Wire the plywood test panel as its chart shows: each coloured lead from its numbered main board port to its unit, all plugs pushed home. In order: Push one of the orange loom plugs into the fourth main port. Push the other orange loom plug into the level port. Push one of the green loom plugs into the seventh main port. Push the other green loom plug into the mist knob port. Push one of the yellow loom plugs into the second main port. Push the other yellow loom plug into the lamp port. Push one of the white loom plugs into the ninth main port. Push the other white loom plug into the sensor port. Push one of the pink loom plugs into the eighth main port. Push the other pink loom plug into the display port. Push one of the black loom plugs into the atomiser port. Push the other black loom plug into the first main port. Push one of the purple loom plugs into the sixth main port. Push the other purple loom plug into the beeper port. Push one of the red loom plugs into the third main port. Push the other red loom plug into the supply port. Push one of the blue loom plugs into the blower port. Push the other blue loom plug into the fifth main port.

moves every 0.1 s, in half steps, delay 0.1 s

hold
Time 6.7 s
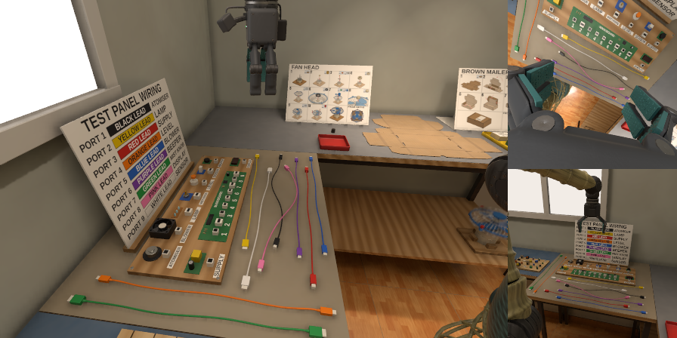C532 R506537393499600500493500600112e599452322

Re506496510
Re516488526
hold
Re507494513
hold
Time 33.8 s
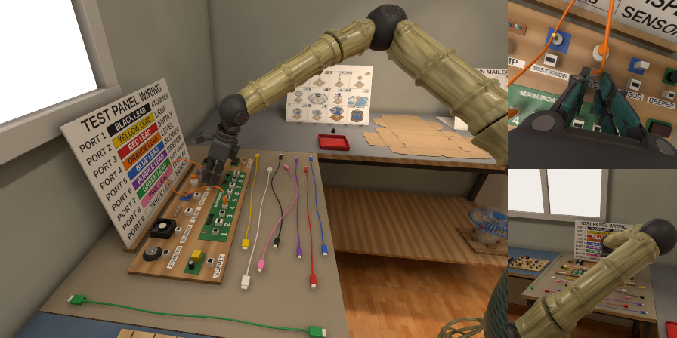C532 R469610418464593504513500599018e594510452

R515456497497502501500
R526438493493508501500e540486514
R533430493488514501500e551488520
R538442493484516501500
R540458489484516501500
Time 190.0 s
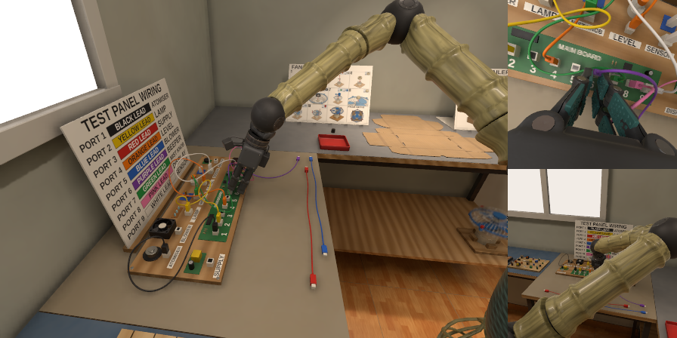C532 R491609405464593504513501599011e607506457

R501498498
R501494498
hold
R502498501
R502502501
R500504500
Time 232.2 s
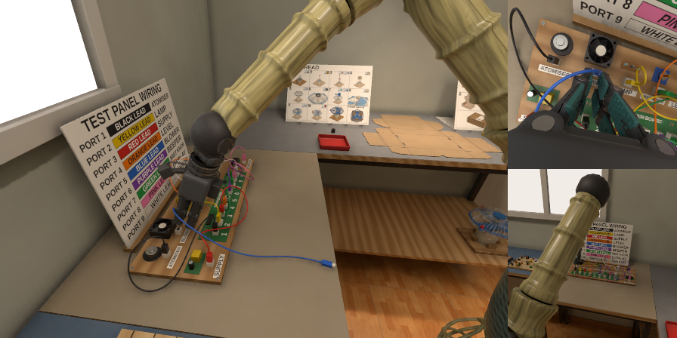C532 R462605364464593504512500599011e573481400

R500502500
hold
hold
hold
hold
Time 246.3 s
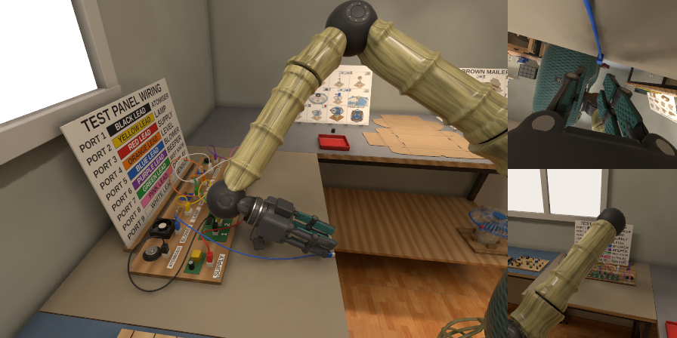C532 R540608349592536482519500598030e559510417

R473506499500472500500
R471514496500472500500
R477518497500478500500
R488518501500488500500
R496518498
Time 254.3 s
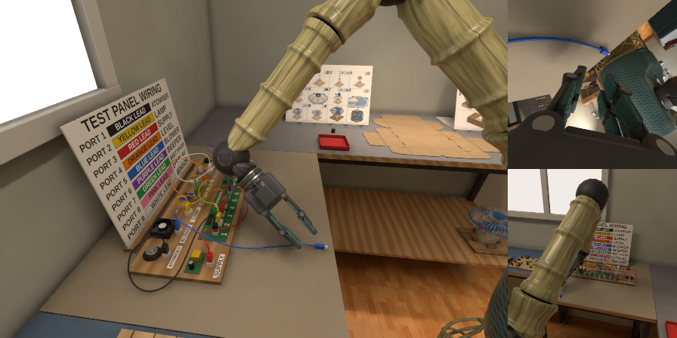C532 R529605352568556452573444539031e569484399

R519502508449468511500e496560584
R516506508449468511500e496564577
R515506510451470512500e495560565
R513506509456472511500e494556554
R512506507461476509500
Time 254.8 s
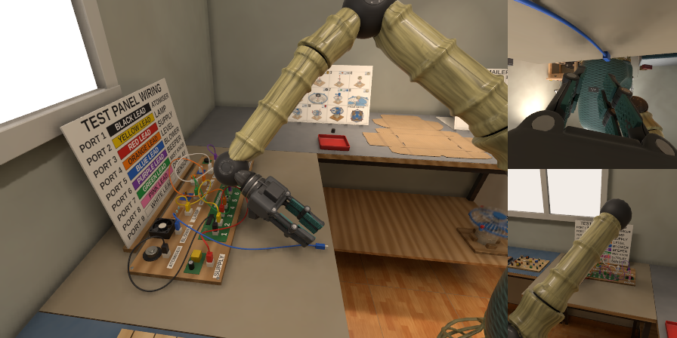C532 R533606354577541451559481578031e568500420

R509508505469480508500
R505506503482488504500
hold
R501502498
R501502498500500500500
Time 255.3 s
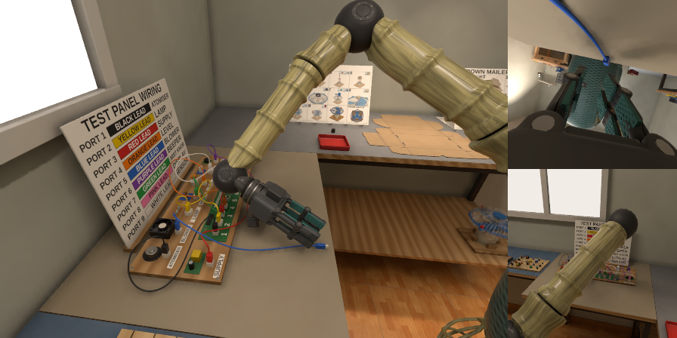C532 R535608355581536454549500587031e567509427

R500500500
hold
R503498499500498500500
R508500497500484500500
R514502496500468500500
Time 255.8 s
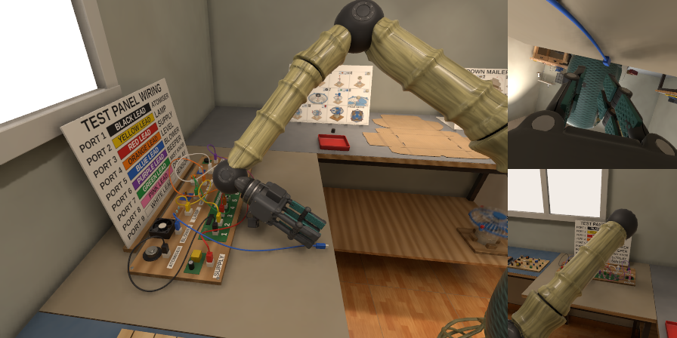C532 R535608355582535456547500588031e567509427

R516502495500462500500
R518502496500462500500
R519502499500462500500e475500462
R515504497500464500500e477502466
R509508496500476500500e481506476
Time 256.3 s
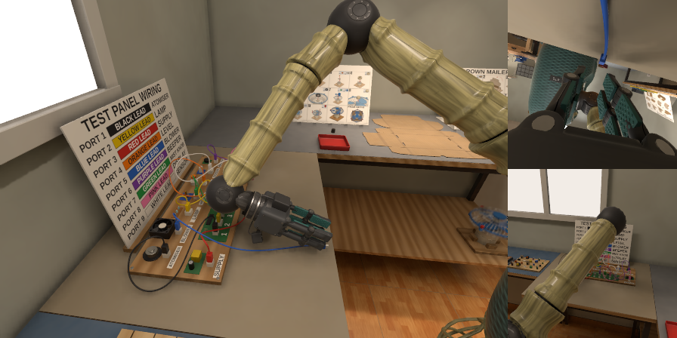C532 R540609355592536486515500599031e560508417

R504514497
R501514498
R500508496
R498500490
R499496486
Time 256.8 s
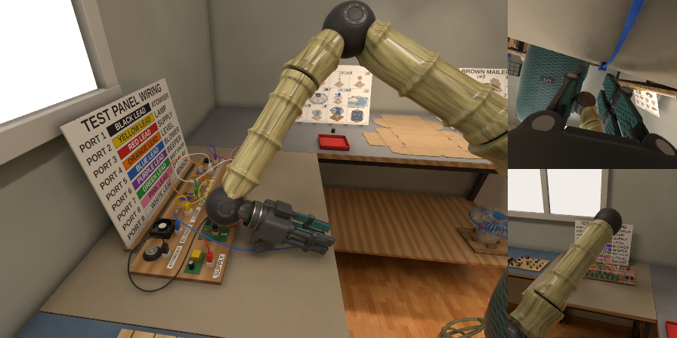C532 R541611354593535493507500600031e556510413

R499496484
R499498484
R499498486
R499500488
R501494494
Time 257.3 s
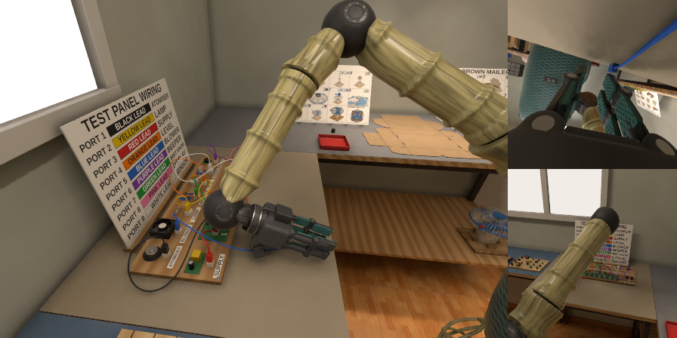C532 R540611350593536493507500600031e555510411

R499486502
R493484517
R486488527
R490494519
hold
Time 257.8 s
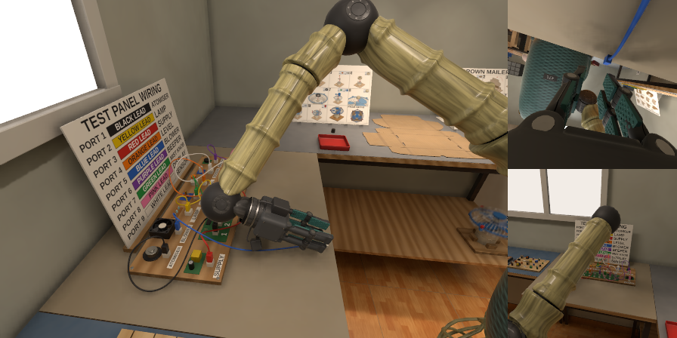C532 R538608353593536493508500600031e557508412

R500500500
hold
hold
hold
R507506513
R512512524e509508521
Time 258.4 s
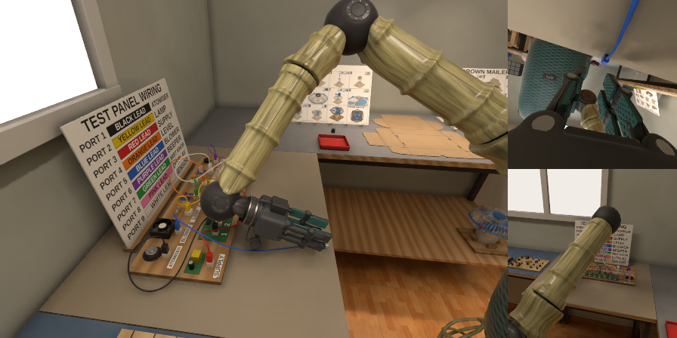C532 R538608354593536493507500600031e557508412

R509516521e506510519
R504516509
R501508507
R502500513
R502496517
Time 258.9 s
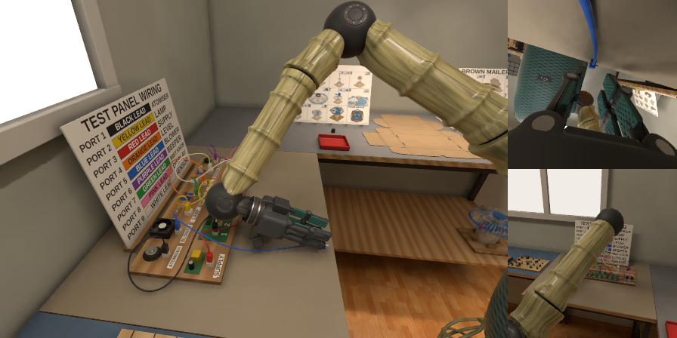C532 R540611358593535493508500600031e558510415

R501498514
R501500512
R501502512
R501504507
hold
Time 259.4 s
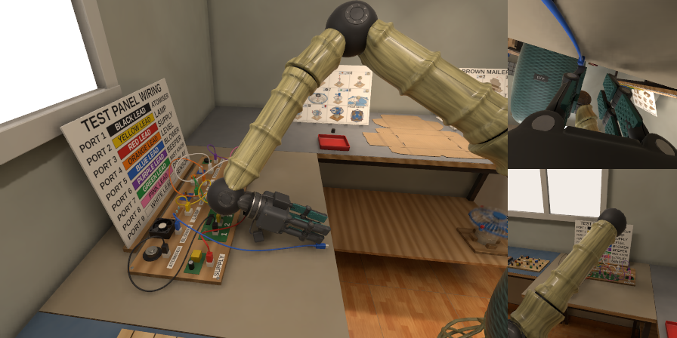C532 R540611362593536493508500600031e559510418

R501494498
R499488497
R492484485
R485484472
R489490478e492500489
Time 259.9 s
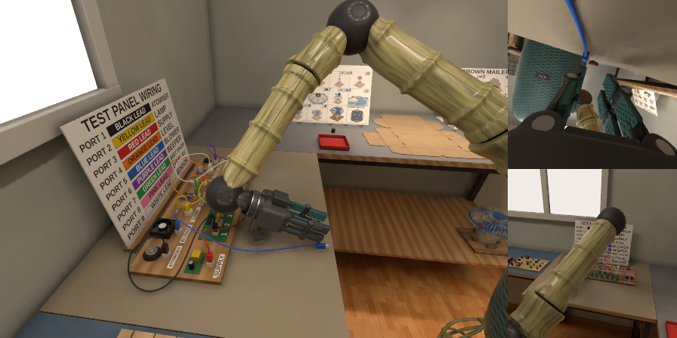C532 R539609360593536493508500600031e559509417

Re497504501
hold
R500500500
hold
hold
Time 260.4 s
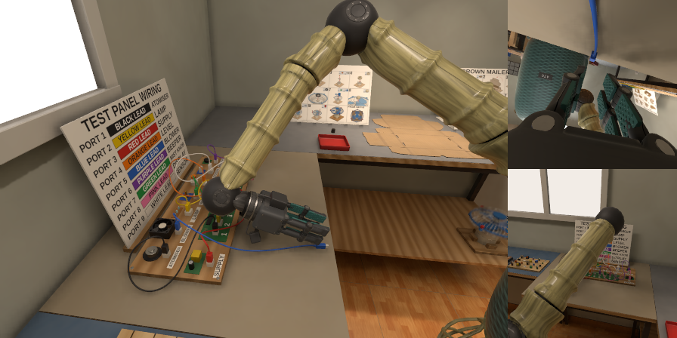C532 R538608358593536493507500600031e558509415

R512510490501498507486
R524522481501496514500
R519524485501496512500
R507520495
R500516500
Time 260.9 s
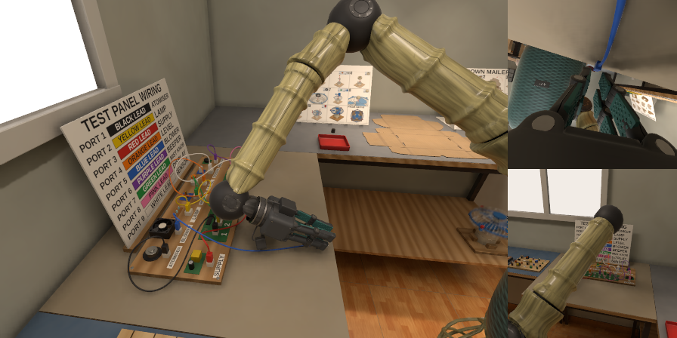C532 R542612356591542495505500600017e559507414

R500508500
R501502498
R501500498500500500483
R500500500
R500500500
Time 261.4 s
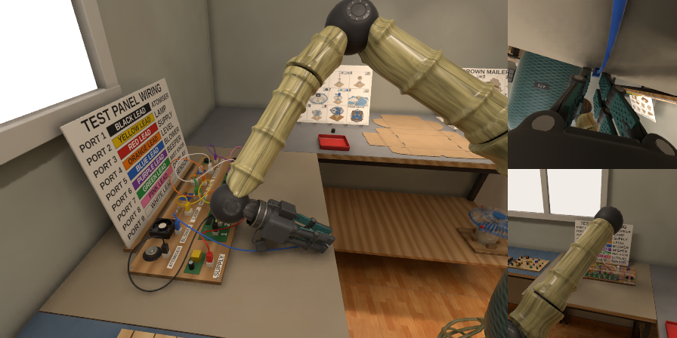C532 R542614356591542495505500600012e558509414

hold
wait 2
R501478503
R501454507e524476510
R502436517502498501500e535466516
R506430528502498501500
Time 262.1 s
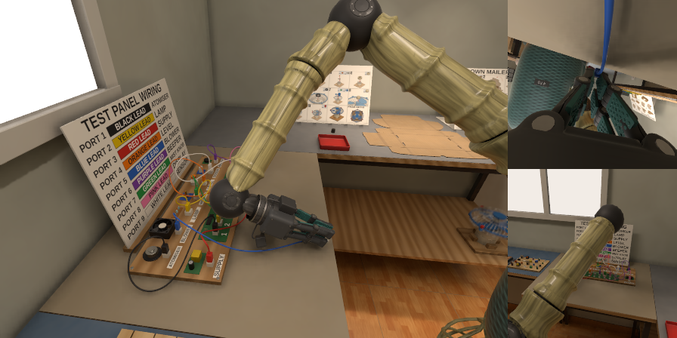C532 R542609357591542495505500600008e560506415

R508436545499496502500
R512450563499494502500
R514470577501494503500e548486546
R515486583501494503500e545496548
R514494577501494503500e540500544
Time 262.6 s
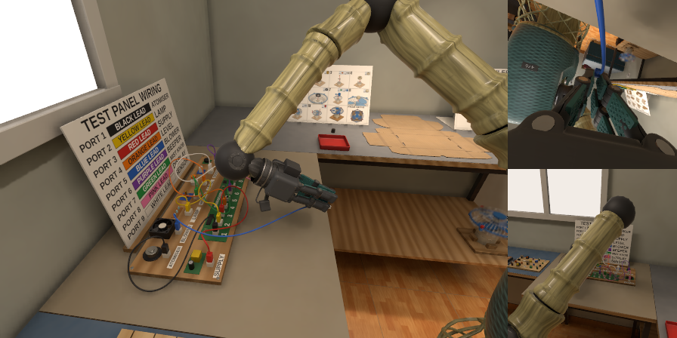C532 R544595371589545498502500600008e574497424

R512494567501494503500e535500537
R510496553e525498525
R508498540500496500500e516488504
R503498520e506486492
R500498504
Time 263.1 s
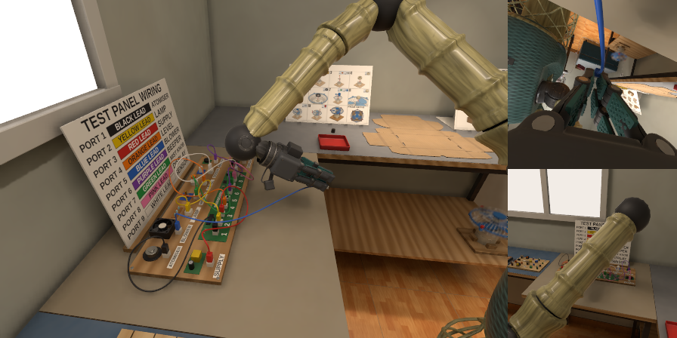C532 R547593388589546501498500600008e582496432

hold
hold
hold
hold
R505500498
R511500501
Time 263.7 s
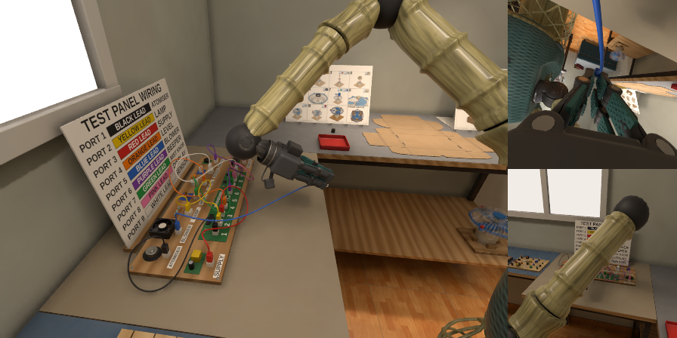C532 R547593389589546502497500600008e583495432

R512500502
R511498501
hold
hold
R500500500
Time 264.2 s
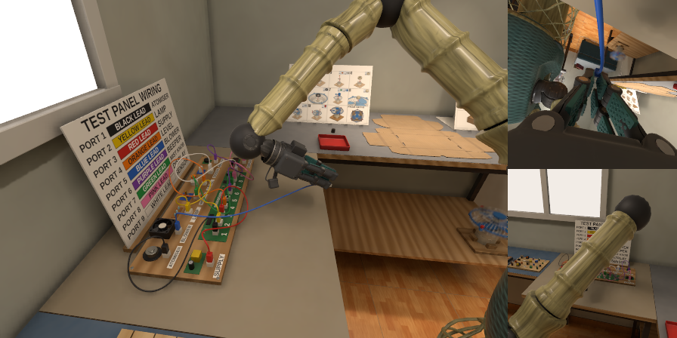C532 R550593389589546502497500600008e584495433

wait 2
R504500500
R506500501
R508498502
R509498500
hold
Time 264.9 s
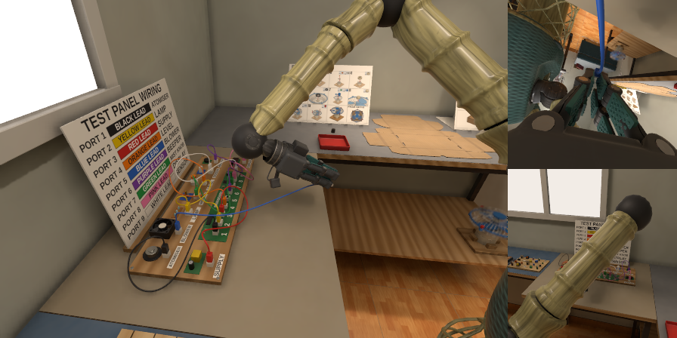C532 R551593390589546502498500600008e585495433

hold
R500500500
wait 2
R504500500
R508500502
R510500503
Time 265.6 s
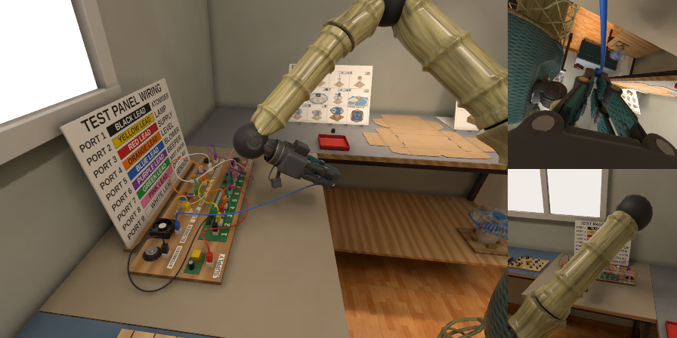C532 R552593390589546502497500600008e586494434

R508500502
hold
R501498498
hold
hold
R502500501
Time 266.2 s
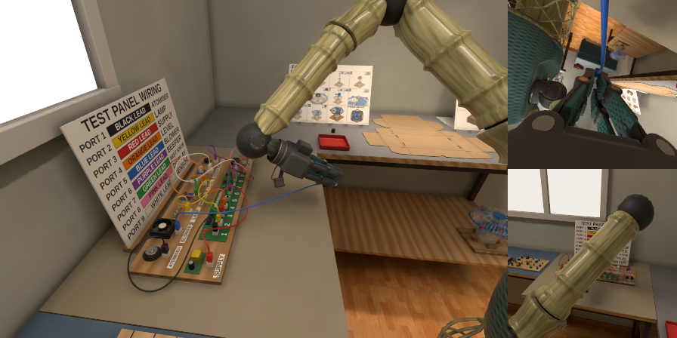C532 R554593390589546502497500600008e587494434

R506500501
R508500502
R506498501
hold
R501500498
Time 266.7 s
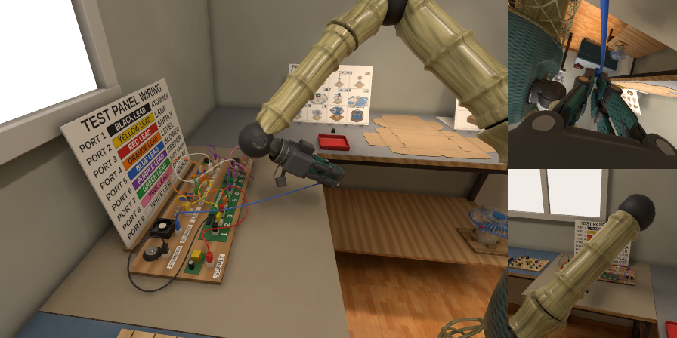C532 R555593391589546502498500600008e588494435

hold
hold
R490512506500496500500
R480528512501492498500e466508478
R474544516501490494500e448506457
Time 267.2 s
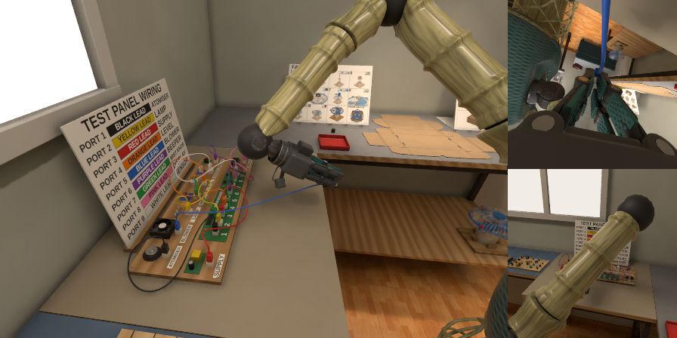C532 R554595392589546504495500600008e587494435

R471552516501488494500e438506442
R476554515500488496500e440506441
R484550509501488498500
R491542504
R495532504
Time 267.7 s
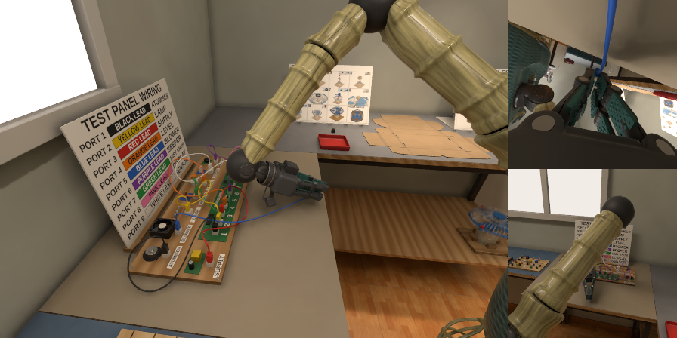C532 R548609395590542513486500599008e572497422

R499522502
R500512500500500500533
R501506498
R501502498
hold
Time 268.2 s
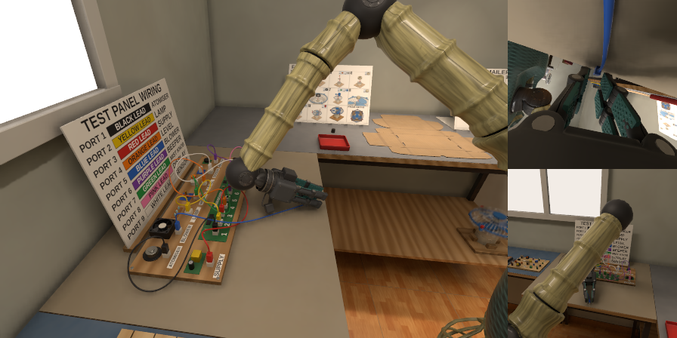C532 R547614396590542513485500599034e569501421

hold
hold
R498496499
R496484498
R492472498501500498500
R484472496
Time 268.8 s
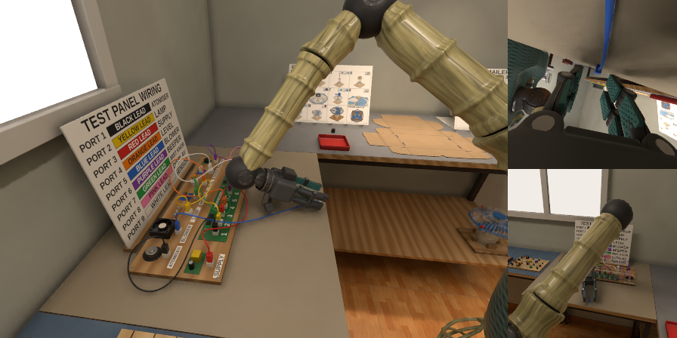C532 R547612396590542513485500599041e569500421

R479480498499500497500e492490477
R485490499e489492478
Re494498490
hold
hold
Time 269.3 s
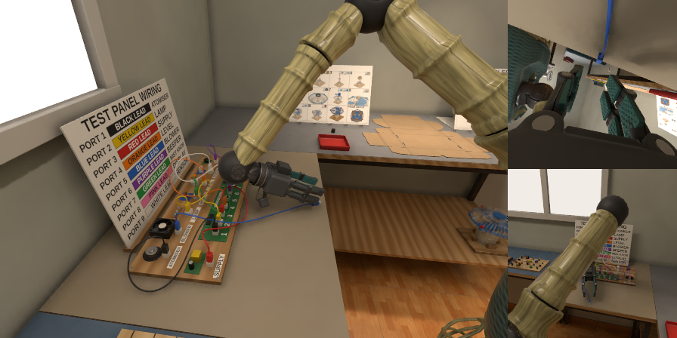C532 R543608395591540513486500599041e568497417

hold
R504500502500494500490
R508502506500490500500
R510506507
R511510506
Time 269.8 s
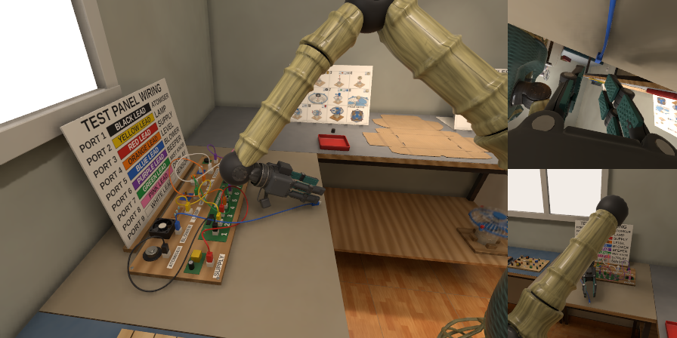C532 R544608396590540517482500598031e568497417

R508516506
R502516505
R498508508
R497500514502498501500
R499496515
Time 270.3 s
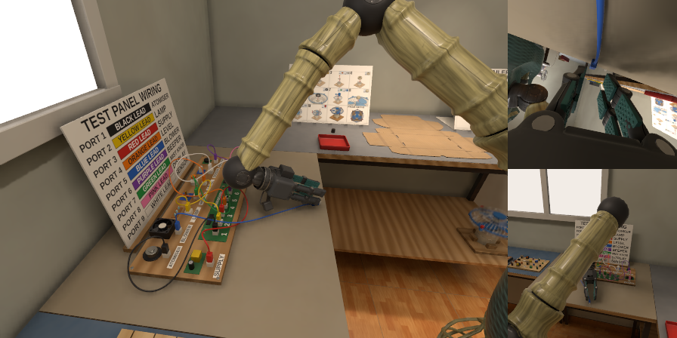C532 R545611398590540517481500598031e568499418

R497496514500500500500e499492488
R497500514e495490479
R497502510e493490478
R499504506e495496488
hold
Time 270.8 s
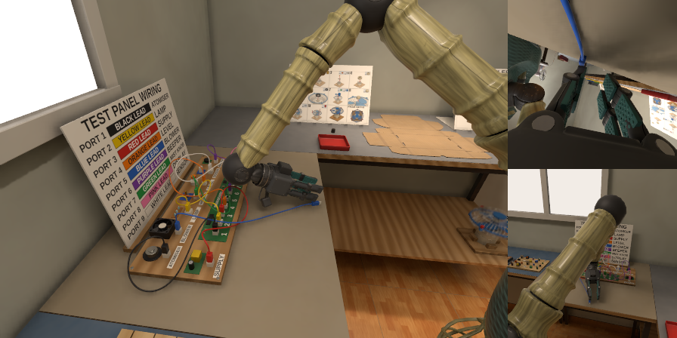C532 R545611402590540517481500598031e567497415

hold
R500500500
R500494500
R500486496
R498482483
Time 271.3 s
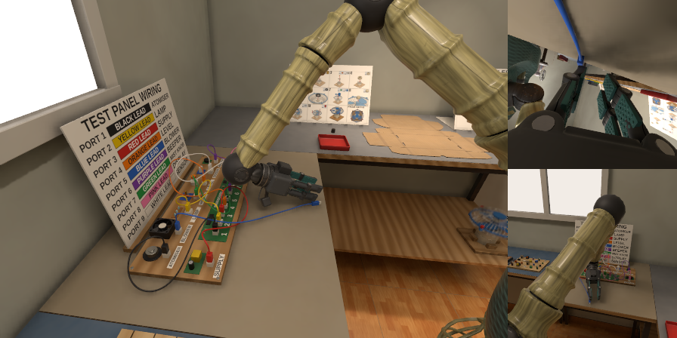C532 R544611402590540518481500598031e567496414

R493482471
R493488478
hold
hold
hold
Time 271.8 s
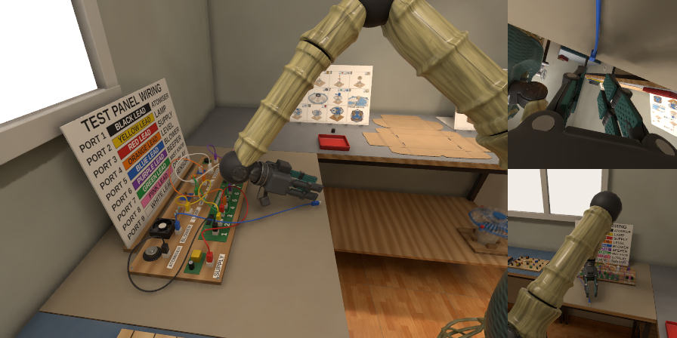C532 R543608398590540518480500598031e567494411

hold
R508508493
R515516490500498500500
R511520492
R502520496
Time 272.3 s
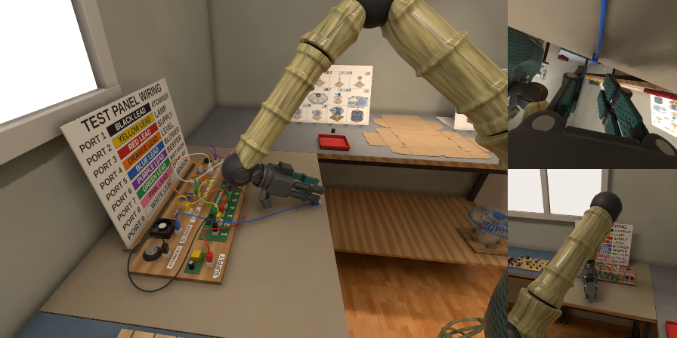C532 R545610397590540518480500598031e567495411

R499514502
R499506506
R499500506
R499498506
R499498506
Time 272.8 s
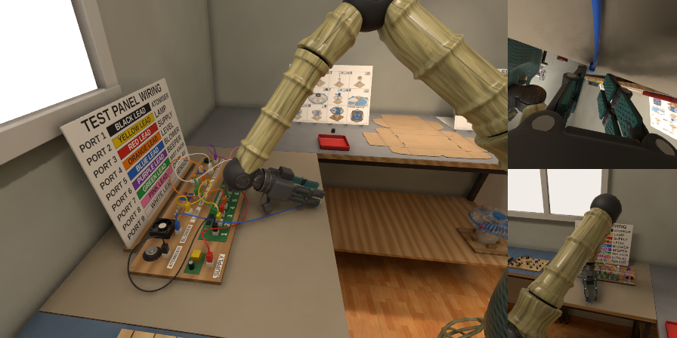C532 R545613398590540519480500598031e565496411

R498496508
R498496508
R498496508e505502512
R499498511
R499500511
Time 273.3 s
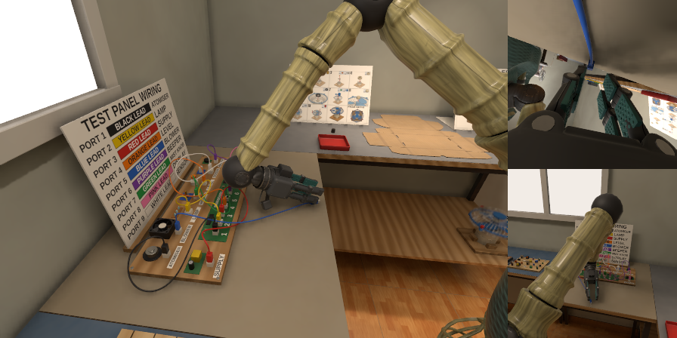C532 R545612400590540518480500598031e566496413

R498502508
R499502506
hold
hold
hold
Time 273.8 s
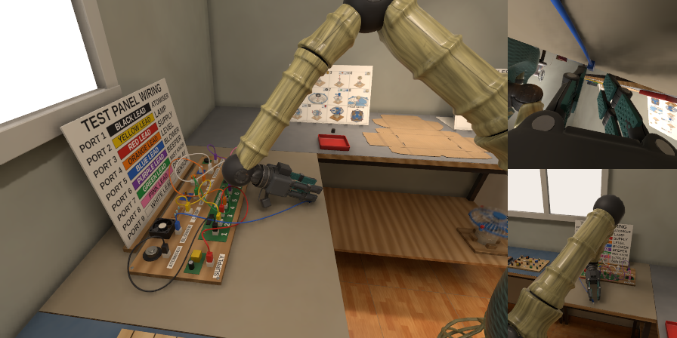C532 R544612402590540518480500598031e566497414

R495492497
R485484494500498500500
R468486488500488500500
R453494482500480500500e468500445
R448504484500486500500e460500429
